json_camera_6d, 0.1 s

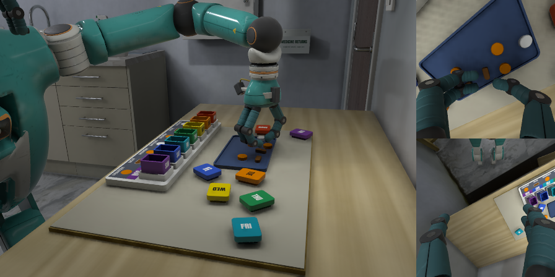R -320 -143 445, 3 94 33, 68 -26 69, 126, tips 0 -75 146, 12 74 147, -12 74 147. L 121 12 784, 3 95 32, 81 -21 55, 21, tips 0 20 129, 12 -19 131, -12 -19 131. Base. Camera 310, -3 -94 -33
{"right": {"position": [-0.320, -0.143, 0.445], "rotation": [-0.733, -0.205, 0.649, 0.680, -0.261, 0.685], "gripper": 0.126, "thumb": [0.000, -0.075, 0.146], "index": [0.012, 0.074, 0.147], "middle": [-0.012, 0.074, 0.147]}, "left": {"position": [0.121, 0.012, 0.784], "rotation": [-0.591, -0.244, 0.769, 0.806, -0.211, 0.553], "gripper": 0.021, "thumb": [0.000, 0.020, 0.129], "index": [0.012, -0.019, 0.131], "middle": [-0.012, -0.019, 0.131]}, "base": [0.000, 0.000, 0.000]}

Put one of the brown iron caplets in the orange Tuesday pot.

{"right": {"position": [-0.320, -0.143, 0.445], "rotation": [-0.733, -0.205, 0.649, 0.680, -0.261, 0.685], "gripper": 0.126, "thumb": [0.000, -0.075, 0.146], "index": [0.012, 0.074, 0.147], "middle": [-0.012, 0.074, 0.147]}, "left": {"position": [0.121, 0.014, 0.786], "rotation": [-0.589, -0.244, 0.770, 0.808, -0.210, 0.551], "gripper": 0.022, "thumb": [0.000, 0.020, 0.129], "index": [0.012, -0.018, 0.131], "middle": [-0.012, -0.018, 0.131]}, "base": [0.000, 0.000, 0.000]}
